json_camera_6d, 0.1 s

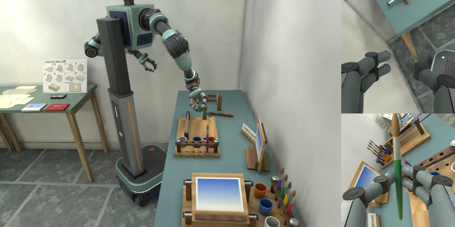R 158 -32 1200, 14 71 -69, -76 53 38, 5, tips 0 -11 145, 12 11 146, -12 11 146. L -142 -370 1894, 74 65 17, -51 70 -50, 22, tips 0 20 146, 12 -19 147, -12 -19 146. Base. Camera 767, -6 -88 -48
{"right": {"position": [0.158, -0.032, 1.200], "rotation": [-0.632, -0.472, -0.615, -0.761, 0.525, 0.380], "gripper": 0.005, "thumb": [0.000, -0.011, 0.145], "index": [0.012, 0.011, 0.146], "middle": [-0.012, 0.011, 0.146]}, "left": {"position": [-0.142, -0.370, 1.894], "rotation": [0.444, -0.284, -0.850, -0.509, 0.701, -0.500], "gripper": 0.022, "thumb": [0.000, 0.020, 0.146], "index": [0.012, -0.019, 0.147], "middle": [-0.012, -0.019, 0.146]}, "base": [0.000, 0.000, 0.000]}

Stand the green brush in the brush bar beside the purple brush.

{"right": {"position": [0.152, -0.008, 1.158], "rotation": [-0.452, -0.681, -0.576, -0.890, 0.383, 0.247], "gripper": 0.000, "thumb": [0.000, 0.007, 0.136], "index": [0.012, -0.005, 0.139], "middle": [-0.012, -0.005, 0.139]}, "left": {"position": [-0.141, -0.370, 1.893], "rotation": [0.445, -0.284, -0.850, -0.509, 0.700, -0.500], "gripper": 0.022, "thumb": [0.000, 0.020, 0.146], "index": [0.012, -0.019, 0.147], "middle": [-0.012, -0.019, 0.146]}, "base": [0.000, 0.000, 0.000]}
